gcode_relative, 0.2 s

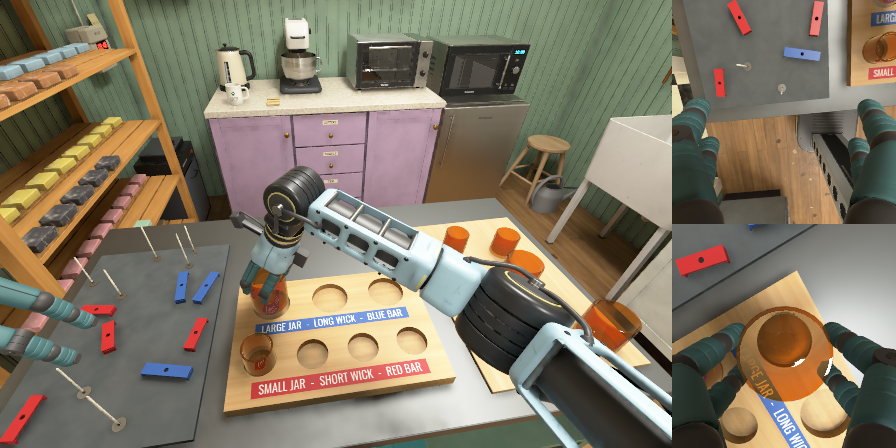R 536 112 104, 14 32 -94, 92 -39 0, 58, tips 19 -36 131, 19 37 131, -19 37 131, -19 -36 131. L 322 321 266, 21 0 -98, 0 -100 0, 112, tips 19 66 131, 19 -66 131, -19 -66 131, -19 66 131. Base. Camera 140 -1 548, 78 -3 -62, -4 -100 0

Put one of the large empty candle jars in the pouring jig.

T1 G91 G1 X-0.5 Y-0.7 Z-3.9 A0.0 B0.0 C0.0 S42.4
